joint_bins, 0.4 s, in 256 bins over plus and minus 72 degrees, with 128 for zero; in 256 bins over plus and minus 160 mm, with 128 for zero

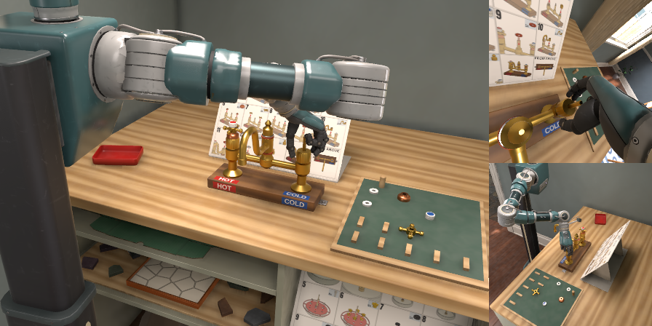R joints 70 77 -87 118 41 -85 104, 464 -383 1002, -1 0 -100, 56 -83 0, 48, tips 15 15 125, 24 78 125, 7 78 125, -10 40 66, -22 39 59. Torso joints 805. Base. Camera -636 -498 1512, 87 22 -45, 25 -97 2

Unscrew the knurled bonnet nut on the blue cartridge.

130 106 134 103 154 86 188 127 128 128 128 128 128 128 128 128 128 128 128 128 128 128 128 127 128 128 128
